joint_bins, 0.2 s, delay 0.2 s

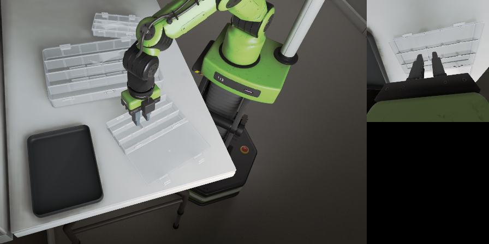R joints 9 45 -26 93 -25 43 -72, 437 -160 56, 0 0 -100, -89 47 0, 24. Torso joints 219. Camera 893 104 802, -55 -16 -82, -43 89 12

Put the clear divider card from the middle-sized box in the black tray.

128 132 128 129 129 124 128 64 128
